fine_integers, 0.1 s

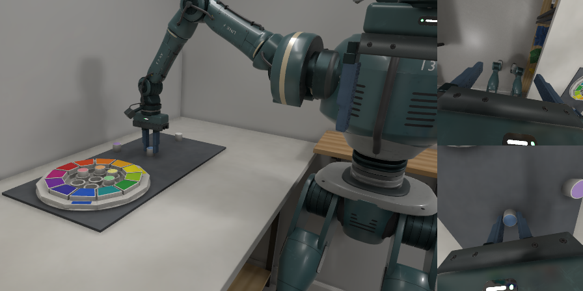R 48 -679 814, 1 3 -100, 12 -99 -3, 27. L 478 51 1126, 0 0 -100, 0 -100 0, 110. Base. Camera 874 62 1215, -82 -48 -32, -52 85 7
4825,-67934,81434,-31100,-1797,-141,2659,47766,5116,112631,31414,-7,-3,11000,0,0,0

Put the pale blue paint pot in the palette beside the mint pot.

4936,-67921,83034,-31101,-1800,-144,0,47764,5117,112633,31415,-6,-3,11000,4,2,-1
